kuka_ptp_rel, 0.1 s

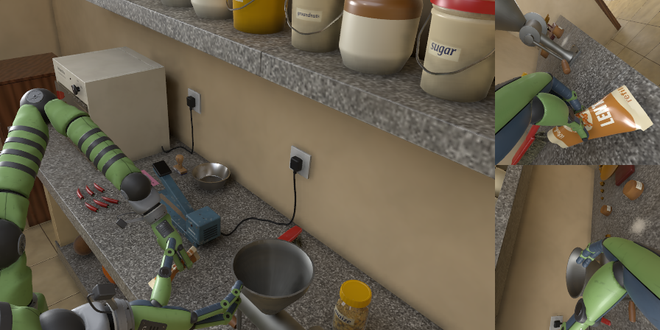R joints -29 11 -5 125 -20 -25 111, 601 51 388, 32 94 7, 87 -27 -41, 118, tips 15 -28 141, 23 110 144, 6 110 144. L joints -75 -38 -86 138 -83 24 -10, 471 382 67, 26 20 -94, -69 72 -4, 5, tips 15 -27 146, 24 -47 144, 6 -47 145. Torso joints 429. Camera 719 -507 932, -7 86 -51, 99 10 3

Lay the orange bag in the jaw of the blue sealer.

R: PTP_REL {A1 -0.49, A2 0.19, A3 -0.24, A4 0.63, A5 0.39, A6 -1.62, A7 -1.63}
R: GRIP(116.6)
R: SET_thumb({thumb_x 0.0, thumb_y 3.0, thumb_z 2.0})
R: SET_index({index_x 0.0, index_y -5.0, index_z 0.0})
R: SET_middle({middle_x 0.0, middle_y -5.0, middle_z 0.0})
L: PTP_REL {A1 2.12, A2 -1.20, A3 1.33, A4 0.14, A5 1.73, A6 0.77, A7 -2.94}
L: GRIP(1.9)
